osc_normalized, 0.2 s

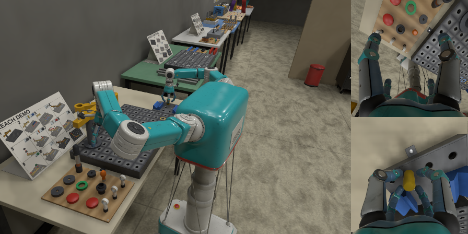R 505 -428 14, -1 1 -100, -50 86 1, 39, tips 0 -26 123, 27 0 123, 0 27 123, -26 0 123. L 332 419 241, 1 0 -100, 100 0 1, 126, tips 0 73 123, 73 0 123, 0 -73 123, -73 0 123. Base. Camera -312 1070 868, 39 -77 -50, -87 -48 7

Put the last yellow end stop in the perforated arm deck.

[0.007, -0.009, 0.005, 0.000, 0.000, 0.000, 0.51, 0.000, 0.026, 0.000, -0.021, 0.000, 0.000, 0.000, -0.032, 0.000, 0.032, 0.000, 0.000, 0.000, 0.000, 0.000, 0.000, 0.000, 0.000, -1.00, 0.000, 0.000, 0.000, 0.000, 0.000, 0.000, 0.000, 0.000, 0.000, 0.000, 0.000, 0.000, 0.000, 0.000, 0.000]
